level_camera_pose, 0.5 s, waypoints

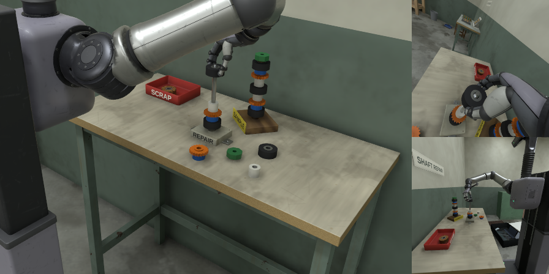R 44 393 1085, -32 94 -13, -39 0 92, 43, tips 12 10 104, 20 66 105, 5 66 105, -8 36 47. Base. Camera 1396, 2 48 87, 100 -4 0
R511598521468594487461500592043t500500500i500500500m500500500r500500500 B500500500

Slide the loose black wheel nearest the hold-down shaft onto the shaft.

R511619521468594487461500592029t502512499i499494500m500494499
